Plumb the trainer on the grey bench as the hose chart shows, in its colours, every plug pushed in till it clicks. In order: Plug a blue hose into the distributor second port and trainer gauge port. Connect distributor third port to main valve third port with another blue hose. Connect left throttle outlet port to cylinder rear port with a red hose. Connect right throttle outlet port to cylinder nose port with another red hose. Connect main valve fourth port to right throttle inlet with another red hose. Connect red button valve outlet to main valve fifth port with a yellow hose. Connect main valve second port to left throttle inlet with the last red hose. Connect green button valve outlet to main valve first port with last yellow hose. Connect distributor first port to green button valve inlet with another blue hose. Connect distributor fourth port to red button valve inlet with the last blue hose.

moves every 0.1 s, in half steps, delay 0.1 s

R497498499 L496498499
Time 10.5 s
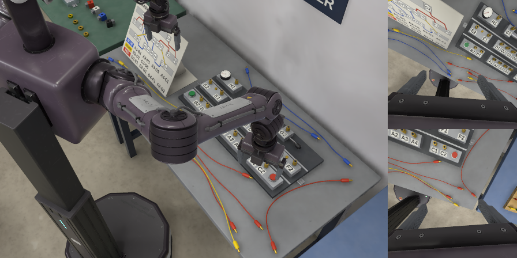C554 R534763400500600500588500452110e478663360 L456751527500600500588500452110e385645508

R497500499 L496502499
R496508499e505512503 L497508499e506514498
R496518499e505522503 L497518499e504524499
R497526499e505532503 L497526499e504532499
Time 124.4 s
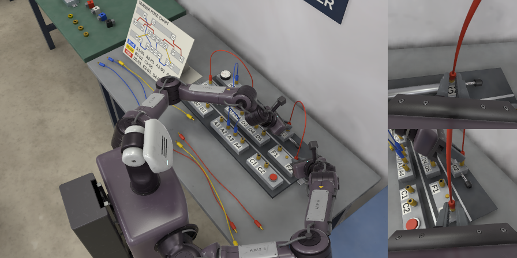C554 R576817441480569569596499528012e557740328 L575817480566569530542499409012e461777493

hold
hold
L496534495497502505500
R499500498500500500500 L497518497500500500500
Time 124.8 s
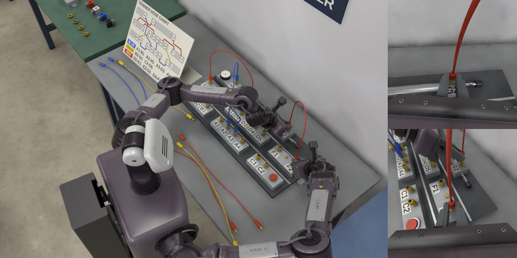C554 R576817441480570569596499528012e557740328 L575817480565569532545499411012e462777492

R499498498 L497504497
R499494498 L499496498
L499492496
hold
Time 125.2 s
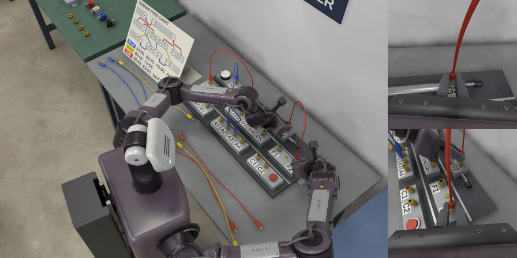C554 R576817441480570569596500528012e557739327 L575817480565569532545500411012e462777492

hold
hold
R499494498501500497514 L499492496501500497514
hold
hold
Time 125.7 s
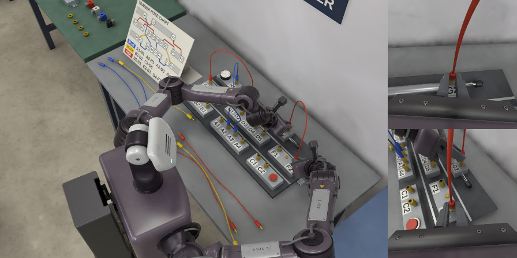C554 R576817441480570569596500528012e557739327 L575817480564570532545500411012e462777492

hold
L496504499
hold
R498500494 L495502497e503494501
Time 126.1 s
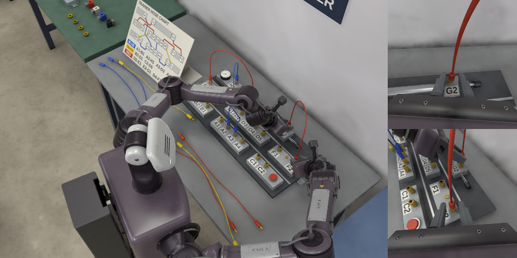C554 R576816440481570569596499528026e557739327 L575816480565569532545500411026e462777492

R500490479 L481488485501502502500
R501480458498500501500 L464472472504506505500
R496476442489502499500 L453464459508512510500
R490480436478502497500 L452460455512518517500e519470500
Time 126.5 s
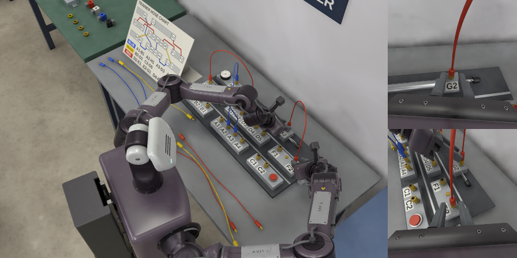C554 R577814436480570569596499528026e556737322 L571813477565570532543501410026e461775493

R483488436473502496500 L454458456513518519500e526444502
R478492440475502495500e490474482 L455460460513518519500e524422503
R475496437475504495500 L451462459513518519500e515392506
R472496433473504496500 L445460459513520521500e506376500
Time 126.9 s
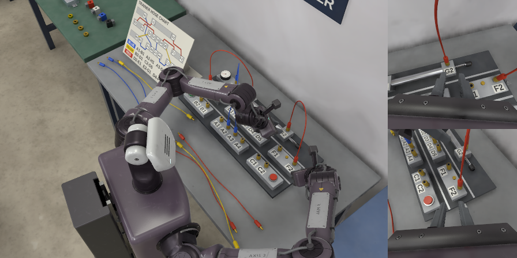C554 R574811423484581556596501526026e554729316 L561805468560574530530514405026e465764494

R467496431471502495500e488478489 L435456462513520521500e493372492
R464498428469502495500e489486487 L430456466514520523500e484380484
R461502424469504495500e486480490 L426458472514520523500e477394480
R463500424469504495500e484470495 L424456474514522523500e468406479
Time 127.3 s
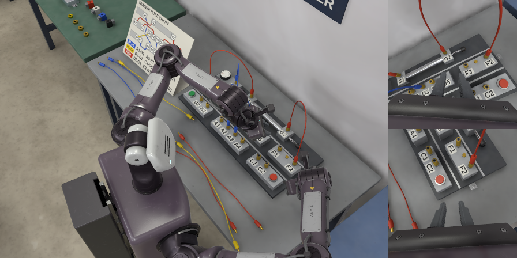C554 R567811408488592538597503523026e550724312 L548796460552580529512527405026e463737493

R462502422469504495500e485470499 L422458481514524523500e457418478
R463500424469504495500 L422458492514524525500e451430480
R466502427469504495500e494490500 L425460501514522523500e446444484
R470502432472502497500 L432466510513520521500e443458487
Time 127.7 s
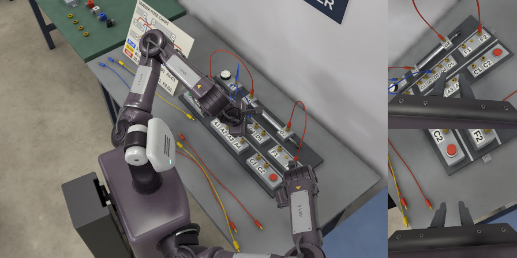C554 R559811391493598517598504519026e547717309 L532787457544585530490538408026e453718489

R474502439476502497500 L442472517510518518500e446468488
R479502448480502496500 L452478520509514516500e453478492
R483502461487502498500 L466484517508510512500e467486494
R491500480494502500500 L484492509504506505500e484494497
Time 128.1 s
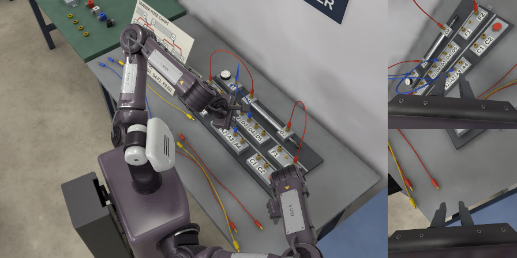C554 R554811378496600499599504517026e545715309 L519780460536587533473543414026e440711486

Re504504505 L496496501501502502500
hold
hold
B500499502
